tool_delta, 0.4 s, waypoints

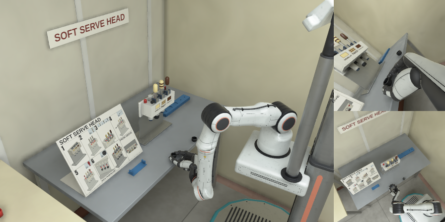R 58 1112 1301, -81 11 58, 58 0 82, 12, tips 21 43 176, 22 90 177, 10 62 93, -14 58 83, -30 58 75. Base. Camera 1128, 1 53 85, 100 -1 0

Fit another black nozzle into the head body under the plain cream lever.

R571507529481499502488t502518495i502484495m500502496r499502496l500501497 B500500500
